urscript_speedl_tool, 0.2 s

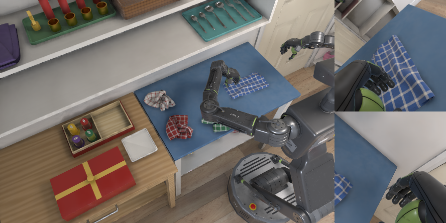R 656 1202 1150, -1 100 0, -53 -1 85, 40, tips 15 19 124, 21 74 125, 4 75 126, -12 75 122, -28 77 109. L 339 1326 1041, 1 100 0, -92 1 -40, 38, tips 15 -23 124, 21 -75 125, 4 -77 125, -12 -76 122, -28 -78 109. Base. Camera 2206, -3 84 54, 100 4 0

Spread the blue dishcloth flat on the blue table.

speedl(in_tool([0.000, 0.000, 0.000, 0.00, 0.00, 0.00]), a=5) # right
rq_move(148) # right
set_thumb([0.000, 0.000, 0.000]) # right
set_index([0.000, 0.000, 0.000]) # right
set_middle([0.000, 0.000, 0.000]) # right
set_ring([0.000, 0.000, 0.000]) # right
set_little([0.000, 0.000, 0.000]) # right
speedl(in_tool([-0.009, -0.027, 0.092, 0.04, -0.02, 0.04]), a=5) # left
rq_move(145) # left
set_thumb([0.000, 0.029, 0.001]) # left
set_index([0.000, -0.005, 0.006]) # left
set_middle([0.000, 0.006, -0.002]) # left
set_ring([0.000, 0.000, 0.000]) # left
set_little([0.000, 0.000, 0.000]) # left
set_base([0.000, 0.000, 0.00])
